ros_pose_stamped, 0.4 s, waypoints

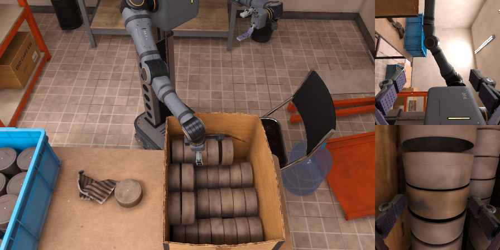R 604 -334 184, -11 28 -95, 72 -64 -27, 106. L 380 112 433, -9 -100 0, 0 0 100, 106. Camera 1084 -847 1235, -45 42 -79, 68 74 0
right_pose: {position: {x: 0.6041, y: -0.3341, z: 0.1844}, orientation: {x: -0.906, y: -0.395, z: -0.005, w: 0.152}}
right_gripper: {position: 0.1060}
left_pose: {position: {x: 0.3800, y: 0.1122, z: 0.4330}, orientation: {x: 0.707, y: -0.031, z: -0.030, w: 0.706}}
left_gripper: {position: 0.1060}

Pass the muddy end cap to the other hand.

right_pose: {position: {x: 0.6027, y: -0.3326, z: 0.1764}, orientation: {x: -0.906, y: -0.395, z: -0.004, w: 0.153}}
left_pose: {position: {x: 0.3798, y: 0.1122, z: 0.4332}, orientation: {x: 0.708, y: -0.031, z: -0.030, w: 0.705}}
